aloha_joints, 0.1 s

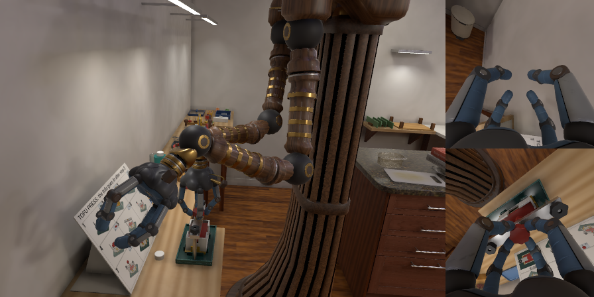R joints -83 32 37 71 -18 -97 37, 407 338 1051, 0 0 -100, 98 20 0, 37, tips 0 -29 178, 28 -1 179, 0 28 179, -28 -1 179. L joints -73 -15 114 112 0 -62 -156, 538 798 1258, 53 65 -54, 24 50 83, 54, tips 0 37 178, 37 0 179, 0 -37 179, -37 0 178. Torso joints 712. Base. Camera 293 1374 1659, 3 -94 -33, -100 -5 4
[-1.268, -0.265, 1.992, 1.949, 0.008, -1.078, -2.726, 0.27, 0.000, 0.037, 0.178, 0.037, 0.000, 0.179, 0.000, -0.037, 0.179, -0.037, 0.000, 0.178, -1.445, 0.551, 0.642, 1.240, -0.318, -1.687, 0.642, 0.19, 0.000, -0.029, 0.178, 0.028, -0.001, 0.179, 0.000, 0.028, 0.179, -0.028, -0.001, 0.179, 0.712, 0.000, 0.000, 0.000]

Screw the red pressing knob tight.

[-1.268, -0.265, 1.992, 1.949, 0.007, -1.077, -2.726, 0.28, 0.000, 0.036, 0.179, 0.036, -0.001, 0.179, 0.000, -0.036, 0.179, -0.036, 0.000, 0.178, -1.488, 0.571, 0.723, 1.242, -0.365, -1.680, 1.055, 0.12, 0.000, -0.014, 0.171, 0.004, 0.001, 0.166, -0.001, 0.004, 0.166, -0.005, 0.000, 0.166, 0.712, 0.000, 0.000, 0.000]
